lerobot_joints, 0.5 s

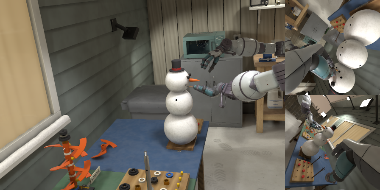R joints 51 67 -30 100 116 -45 -63, 718 -344 356, 46 32 -83, 33 80 49, 78, tips 21 9 153, 30 107 154, 6 107 154. L joints 111 60 -121 121 -47 -28 8, 734 145 367, 96 -15 24, 1 87 50, 0, tips 21 -43 153, 24 -72 155, 9 -56 78. Torso joints 535. Base. Camera 484 1828 914, 31 -90 -32, -95 -30 -10
{"right_j1.pos": 50.5, "right_j2.pos": 66.7, "right_j3.pos": -30.0, "right_j4.pos": 100.1, "right_j5.pos": 116.4, "right_j6.pos": -44.9, "right_j7.pos": -63.0, "right_grip.pos": 66, "right_thumb_x.pos": 20.9, "right_thumb_y.pos": 8.6, "right_thumb_z.pos": 152.9, "right_index_x.pos": 30.2, "right_index_y.pos": 107.2, "right_index_z.pos": 154.4, "right_middle_x.pos": 5.8, "right_middle_y.pos": 107.1, "right_middle_z.pos": 154.4, "left_j1.pos": 110.6, "left_j2.pos": 59.7, "left_j3.pos": -121.0, "left_j4.pos": 120.8, "left_j5.pos": -46.8, "left_j6.pos": -27.6, "left_j7.pos": 8.5, "left_grip.pos": 0, "left_thumb_x.pos": 21.5, "left_thumb_y.pos": -43.1, "left_thumb_z.pos": 152.9, "left_index_x.pos": 24.1, "left_index_y.pos": -71.7, "left_index_z.pos": 154.8, "left_middle_x.pos": 8.6, "left_middle_y.pos": -56.2, "left_middle_z.pos": 78.4, "t1.pos": 534.6, "forward.pos": 0.0, "left.pos": 0.0, "turn_left.pos": 0.0}

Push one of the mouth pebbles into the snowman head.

{"right_j1.pos": 50.5, "right_j2.pos": 66.7, "right_j3.pos": -29.9, "right_j4.pos": 100.0, "right_j5.pos": 116.5, "right_j6.pos": -44.9, "right_j7.pos": -63.0, "right_grip.pos": 66, "right_thumb_x.pos": 21.0, "right_thumb_y.pos": 8.4, "right_thumb_z.pos": 152.9, "right_index_x.pos": 30.1, "right_index_y.pos": 107.2, "right_index_z.pos": 154.5, "right_middle_x.pos": 5.9, "right_middle_y.pos": 106.5, "right_middle_z.pos": 154.4, "left_j1.pos": 110.0, "left_j2.pos": 59.5, "left_j3.pos": -119.5, "left_j4.pos": 118.7, "left_j5.pos": -48.3, "left_j6.pos": -24.7, "left_j7.pos": 10.5, "left_grip.pos": 0, "left_thumb_x.pos": 22.2, "left_thumb_y.pos": -51.4, "left_thumb_z.pos": 150.6, "left_index_x.pos": 25.0, "left_index_y.pos": -63.5, "left_index_z.pos": 151.7, "left_middle_x.pos": 8.6, "left_middle_y.pos": -56.2, "left_middle_z.pos": 78.3, "t1.pos": 534.7, "forward.pos": 0.1, "left.pos": 0.1, "turn_left.pos": 0.0}
